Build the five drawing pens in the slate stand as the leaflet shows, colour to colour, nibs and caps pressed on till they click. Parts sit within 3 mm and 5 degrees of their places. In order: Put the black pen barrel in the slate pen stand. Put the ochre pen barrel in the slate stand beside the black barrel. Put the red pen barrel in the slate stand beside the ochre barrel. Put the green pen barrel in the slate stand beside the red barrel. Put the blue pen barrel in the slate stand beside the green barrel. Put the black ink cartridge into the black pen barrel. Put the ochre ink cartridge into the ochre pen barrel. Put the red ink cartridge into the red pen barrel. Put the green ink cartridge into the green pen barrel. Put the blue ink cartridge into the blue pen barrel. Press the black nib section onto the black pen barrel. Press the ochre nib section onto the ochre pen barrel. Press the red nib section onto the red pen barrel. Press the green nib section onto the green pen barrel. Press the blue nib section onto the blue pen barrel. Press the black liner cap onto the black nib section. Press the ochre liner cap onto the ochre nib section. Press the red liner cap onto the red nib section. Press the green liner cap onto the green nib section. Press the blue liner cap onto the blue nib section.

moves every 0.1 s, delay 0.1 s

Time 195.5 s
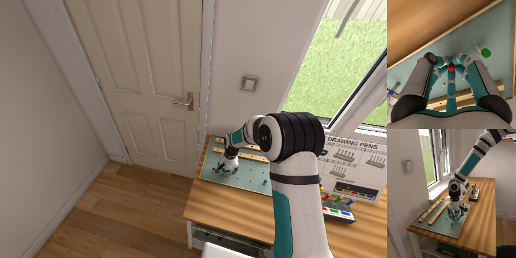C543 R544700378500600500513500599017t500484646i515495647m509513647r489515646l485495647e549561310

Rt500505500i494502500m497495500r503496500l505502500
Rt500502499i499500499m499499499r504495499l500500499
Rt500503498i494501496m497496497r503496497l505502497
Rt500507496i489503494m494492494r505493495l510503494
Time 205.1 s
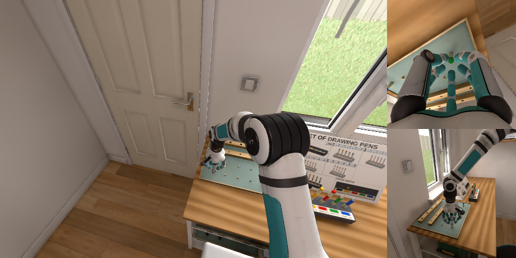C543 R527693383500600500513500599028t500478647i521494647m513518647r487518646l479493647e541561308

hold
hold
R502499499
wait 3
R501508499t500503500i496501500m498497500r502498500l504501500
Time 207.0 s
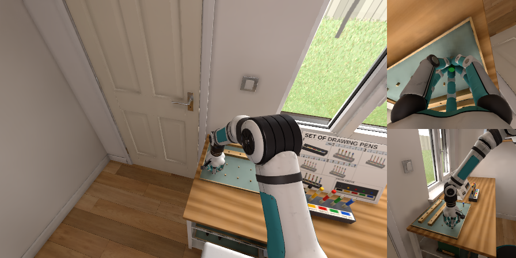C543 R527700382500600500513500599009t500488646i512496647m508510646r492510646l489496647e541565312

R501490499t500507497i488504493r506493495l512504493
R501480499t500506497i489503494m494492495l511504494
R505469497i490503494r505494496
R511462495m494493495l510503494
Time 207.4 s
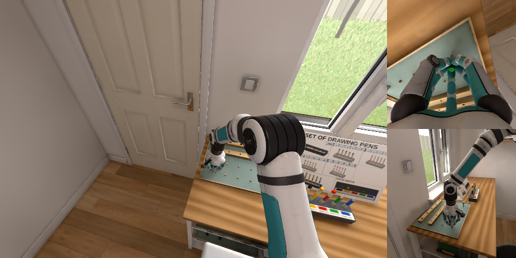C543 R528694382500600500513500599009t500488646i512496647m508510647r492510646l489496647e542560308

R521460492t500505497i490503495
R530461489
R537467486r505494496
R541473484
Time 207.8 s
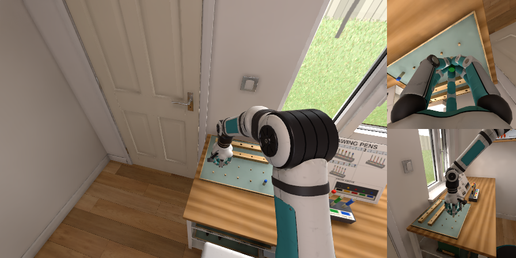C543 R538678379500600501513499599010t500488646i512496647m508511647r492511646l489496647e549550298

R544478483
R546481482m495493496l509503495
R547484482
R548486482
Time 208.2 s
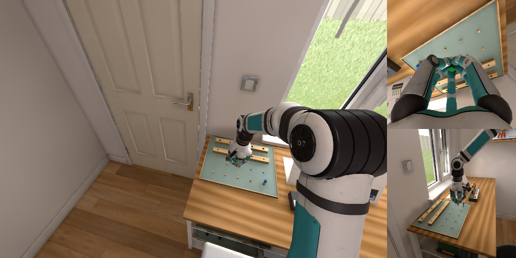C543 R555669373500600501513500599010t500488646i512496647m508511647r492511646l489496647e554545291

R549489482
R549491482
R549492481
R549493481
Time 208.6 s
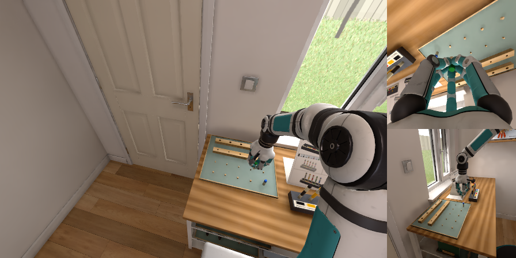C543 R579664365500600500513500599010t500488646i512496647m508511647r492511646l489496647e563542283

R549494482
R549495482
R549496482
R549496481
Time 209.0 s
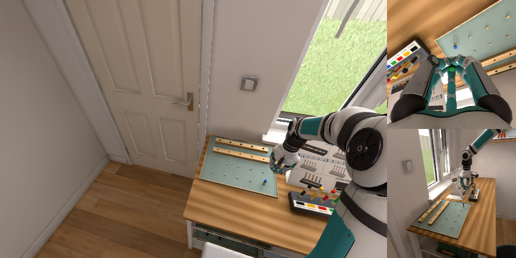C543 R598662358500600500513500599010t500488646i512496647m508511647r492511646l489496647e568541280

R549497481
R549498481
R549498482
R549498482
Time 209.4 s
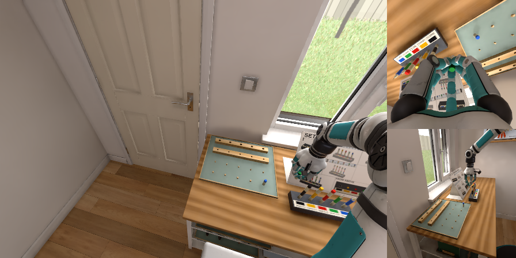C543 R622661350500600500513500599010t500488646i512496647m508511647r492511646l489496647e577543279

R548499481
R548499481
R549500482r505495497
R548500482
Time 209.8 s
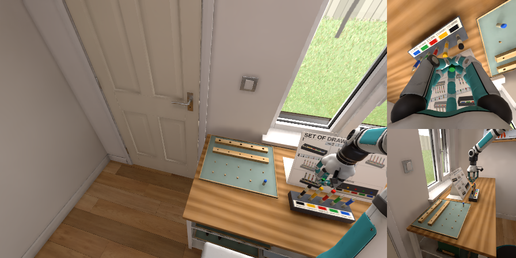C543 R644661343500600500513500599010t500488646i512496647m508511647r492511646l489496647e586546279

R542499484
R535499486
R524499490
R515499493
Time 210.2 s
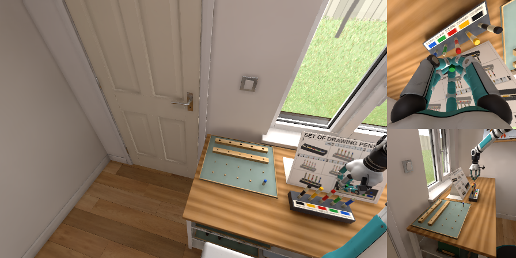C543 R661661336500600500513500599010t500488646i512496647m508511647r493511647l489496647e593550278

R507499497
hold
hold
R499499499
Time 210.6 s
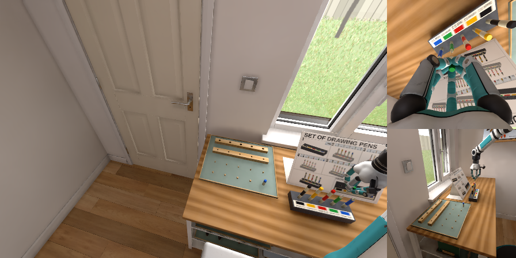C543 R664661336500600500513500599010t500488646i512496647m508511647r493511647l489496647e595550279

Rt500504498i490503494m495492495r505494496l508504495
hold
R499499499
R498499499
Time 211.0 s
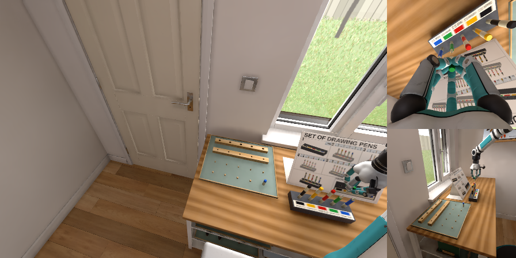C543 R664661336500600500513500599010t500488646i512496647m508511647r493511647l488497647e594550278

Rl509502495
hold
hold
R500507500t500507496i486505491m492489492r507490493l513504492
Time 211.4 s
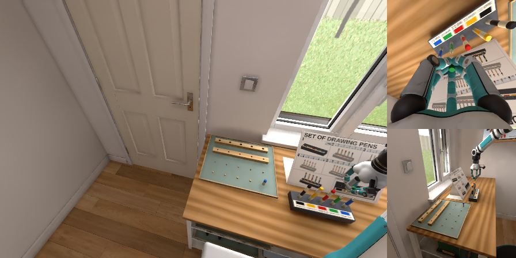C543 R664661335500600500513500599010t500488646i512496647m508510647r493511647l489496647e594550278

R500516500t500509495i483506489m490487490r509488491l516505490
R500520499r509488491
R500519499t500509495
R499516499
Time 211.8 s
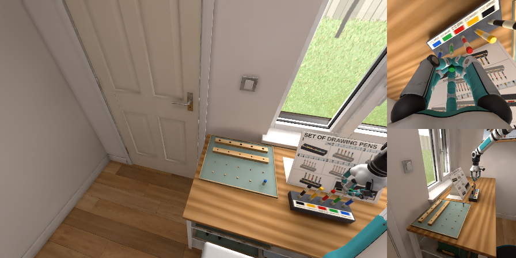C543 R664667336500600500513500599009t500488646i512497647m508510646r493510646l489496647e596552280

R499513498i483505490
R499510498
R499508499
R499506500
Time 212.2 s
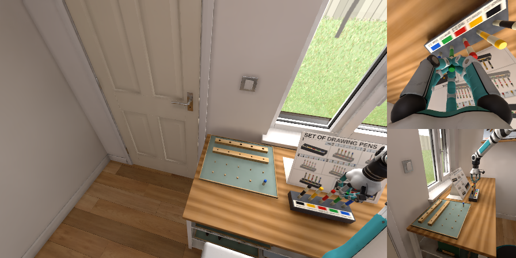C543 R664674335500600500513500599009t500488646i512497647m508510646r493510646l489496647e598555282

R499506499
R499506499
hold
hold
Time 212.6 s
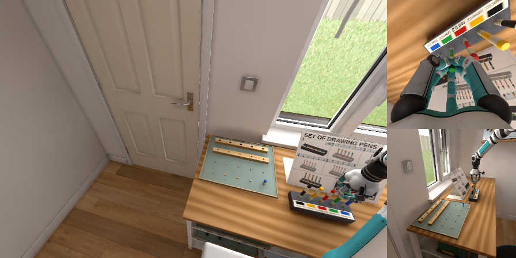C543 R665674336501600500513499599008t500488646i512497647m508510646r493510646l489496647e599555282

R499504498t500505498i491502495m495494496r505494496l508503496
R499503498t500499500i499500500m500499500r500499500l501500500
R499502498i501500500m500501500r500501500l499500500
R498501499r500501500
R499500499t500499499i501500499m500501499r500501499l499500499
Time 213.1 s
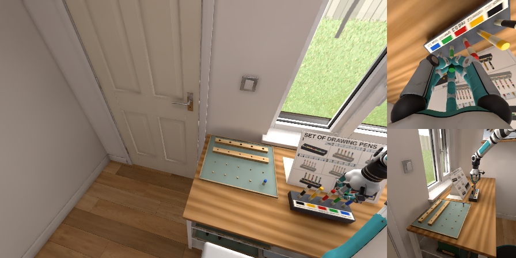C543 R664674336500600500513500599012t500487646i513496647m509511647r492511646l488496647e599555282

R499498499t500499500m501501500r499501500
R499490498t500495500i505498500m503504500r497504500l495498500
R497482499t500492501i508497500m505507500r495507500l491497500
R489477504m503505500r496505500l493498500
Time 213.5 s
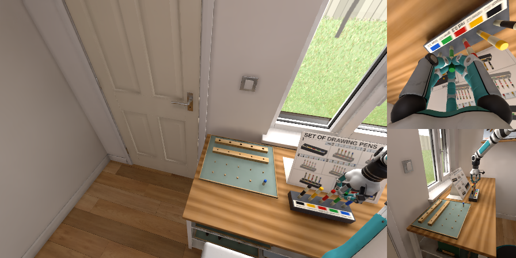C543 R664672335500600500513500599018t500483646i516495647m510514646r490514646l485495647e597553281

R477477509i504499500
R464485515
R455495519
R451500521
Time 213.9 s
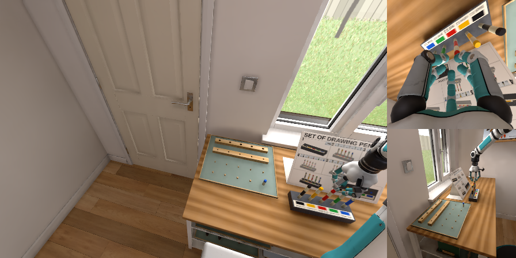C543 R652665341500600500513500599028t500478647i521493647m513517646r487518646l479493647e588548280

R451501520
R451503520
R452505520
R452507520
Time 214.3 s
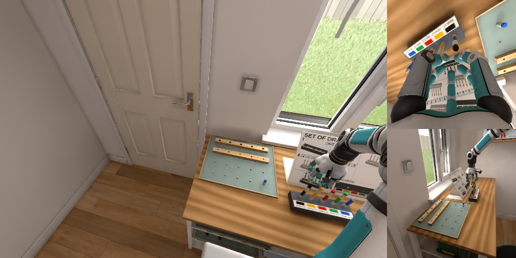C543 R631666350501600500513500599028t500478647i521494647m513517646r487518646l479493647e580545282

R453510520
R454514520
R455519519
R459525517
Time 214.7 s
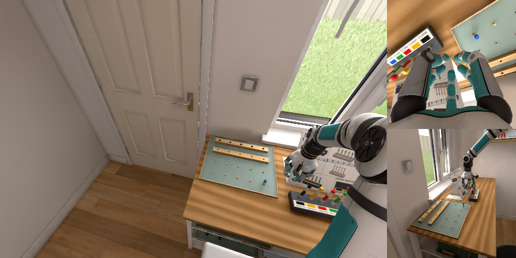C543 R610671359501600500513500599028t500478647i521494647m513517646r487518646l479493647e573546288

R464531514
R474534510
R483533506
R492526503
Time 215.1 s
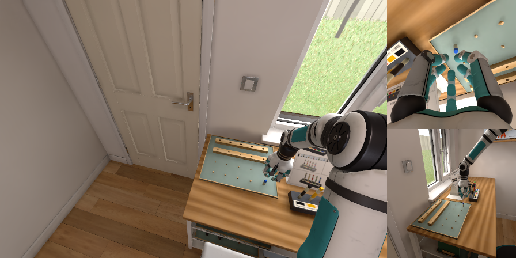C543 R597684364501600500513500599028t500478647i521494647m513518646r487518646l479493647e572550295

R497518501
R500509499
hold
hold
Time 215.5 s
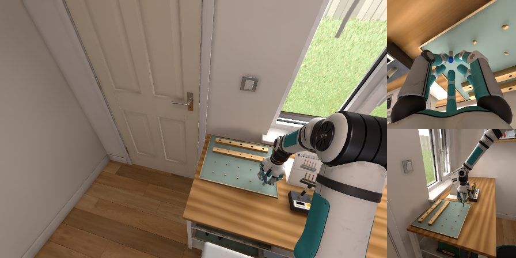C543 R594692365500600500513500599028t500478647i521494647m513518646r487518646l479493647e572554300

hold
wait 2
R501500499
hold
R501499499
